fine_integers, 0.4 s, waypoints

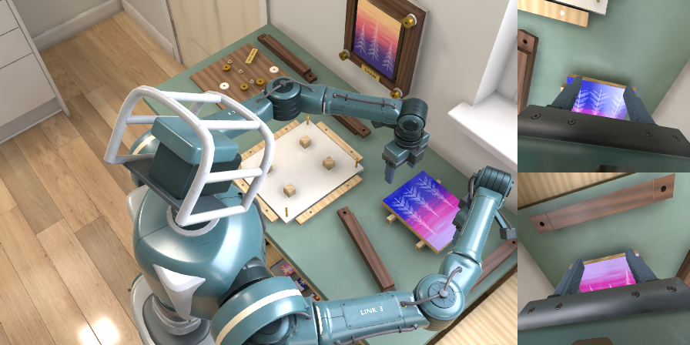R 606 -185 81, 0 1 -100, -99 -14 0, 70. L 579 42 86, -1 -1 -100, 99 15 -1, 70. Base. Camera -71 -564 1261, 23 54 -81, 88 -48 -7
60646,-18472,8125,-23631,20590,126,7000,57871,4238,8621,-20474,-23797,269,6991,0,0,0

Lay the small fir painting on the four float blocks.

60651,-18369,8149,-23648,20602,101,7000,57878,4341,8609,-20483,-23811,299,6991,-9,120,10
